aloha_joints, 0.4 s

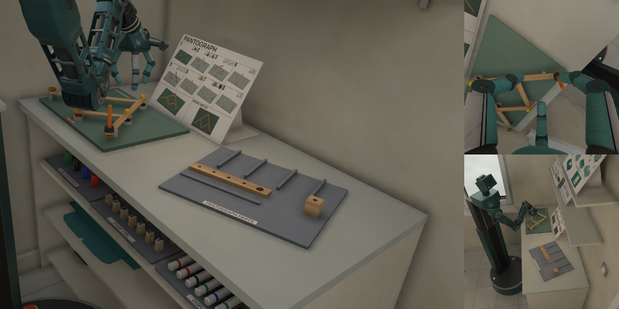R joints -79 25 122 -22 -110 -161, 196 394 979, 0 0 -100, -70 -71 0, 68, tips 0 -43 152, 36 21 152, -36 21 153. Torso joints 671. Base. Camera 402 -910 1393, 8 90 -43, 99 -3 12
[-1.377, 0.439, 2.121, -0.385, -1.926, -2.813, 0.46, 0.000, -0.043, 0.152, 0.036, 0.021, 0.152, -0.036, 0.021, 0.153, 0.671, 0.000, 0.000, 0.000]

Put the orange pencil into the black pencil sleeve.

[-1.322, 0.478, 1.989, -0.382, -1.839, -2.773, 0.47, 0.000, -0.043, 0.152, 0.037, 0.022, 0.152, -0.037, 0.022, 0.153, 0.671, 0.000, 0.000, 0.000]
